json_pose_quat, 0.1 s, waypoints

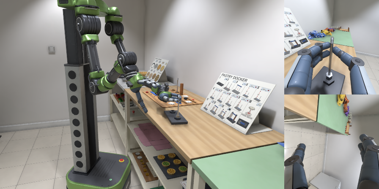R 533 -537 226, 74 -50 -45, 38 -25 89, 126, tips 0 -75 146, 12 74 147, -12 74 147. L 644 -240 139, 73 -69 1, -69 -73 -2, 4, tips 0 10 146, 12 -11 147, -12 -11 146. Base. Camera 691 -1395 482, -22 94 -26, 97 23 1
{"right": {"position": [0.533, -0.537, 0.226], "rotation": [0.463, 0.754, 0.398, 0.243], "gripper": 0.126, "thumb": [0.000, -0.075, 0.146], "index": [0.012, 0.074, 0.147], "middle": [-0.012, 0.074, 0.147]}, "left": {"position": [0.644, -0.240, 0.139], "rotation": [0.257, 0.651, -0.266, 0.663], "gripper": 0.004, "thumb": [0.000, 0.010, 0.146], "index": [0.012, -0.011, 0.147], "middle": [-0.012, -0.011, 0.146]}, "base": [0.000, 0.000, 0.000]}

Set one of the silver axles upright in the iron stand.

{"right": {"rotation": [0.464, 0.753, 0.398, 0.243]}, "left": {"position": [0.644, -0.240, 0.126], "rotation": [0.257, 0.651, -0.267, 0.663], "gripper": 0.000, "thumb": [0.000, 0.003, 0.143], "index": [0.012, -0.005, 0.144], "middle": [-0.012, -0.004, 0.144]}}
